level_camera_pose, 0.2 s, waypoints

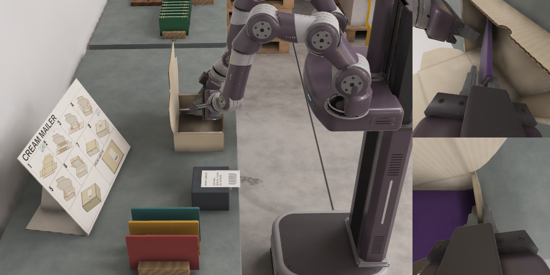R -62 1058 1700, -56 83 0, 2 0 100, 13. L -58 999 1563, -49 55 67, 0 78 -63, 24. Base. Camera 1103, -2 58 81, 100 3 0
R485764675444583500502500600013 L485750641451555567500578437024 B500500500

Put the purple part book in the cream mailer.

R484764675444583501502500600000 L485751640451556567500577436034
